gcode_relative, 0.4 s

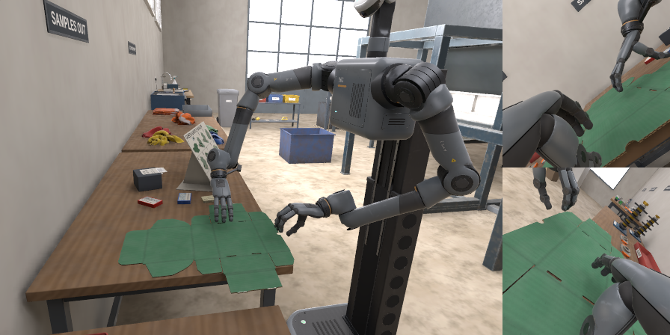R 523 -130 27, 1 3 -100, 4 100 3, 96, tips 17 -37 107, 32 130 106, 6 131 108, -21 131 104. L 345 60 47, 58 1 -81, -81 0 -58, 34, tips 17 -21 124, 26 -72 125, 6 -72 125, -15 -73 121. Base. Camera 697 970 563, -23 -93 -30, -97 23 4

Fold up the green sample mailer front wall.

T1 G91 G1 X4.6 Y1.0 Z-29.2 A-1.5 B-0.1 C0.0 S96.0
T2 G91 G1 X0.9 Y-1.8 Z-34.9 A0.0 B0.9 C0.0 S34.7
